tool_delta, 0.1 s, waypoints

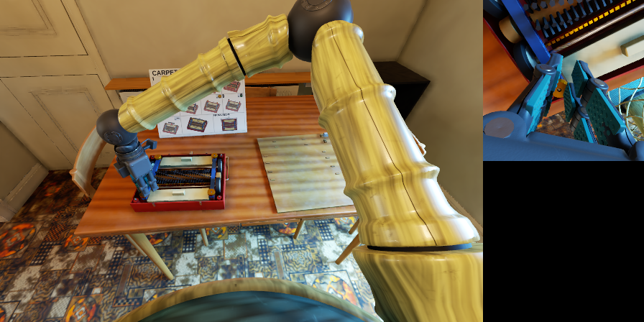R -304 514 407, -3 100 1, 75 2 -66, 16. Base. Head -8 44. Camera 1374, 0 70 71, 100 0 0

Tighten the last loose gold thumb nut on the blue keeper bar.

R489503500511500500501 B500500499 E499500
